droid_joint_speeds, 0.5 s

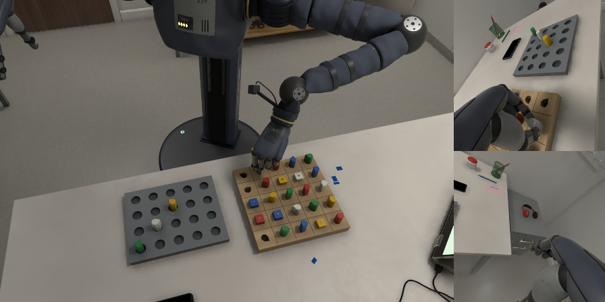R joints 89 67 -54 120 78 -98 47, 475 -294 1062, 0 0 -100, 100 0 0, 96, tips 15 -12 123, 21 106 124, 4 106 125, -13 107 122, -28 104 102. L joints 66 87 -90 138 38 -48 55, 398 282 791, 3 -1 -100, -97 25 -3, 4, tips 16 -34 124, 16 -61 125, 6 -45 63, -10 -43 56, -22 -42 51. Torso joints 584. Camera 944 346 1526, -60 -18 -78, -30 96 1

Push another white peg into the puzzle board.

[0.00, 0.00, 0.00, 0.00, 0.00, 0.00, 0.00, 0.00, 0.000, 0.000, 0.000, 0.000, 0.000, 0.000, 0.000, 0.000, 0.000, 0.000, 0.000, 0.000, 0.000, 0.000, 0.000, 0.02, 0.01, 0.02, 0.02, 0.04, -0.02, -0.02, 0.92, -0.005, 0.033, 0.008, -0.004, -0.030, 0.009, 0.000, 0.000, 0.000, 0.000, 0.000, 0.000, 0.000, 0.000, 0.000, 0.000]
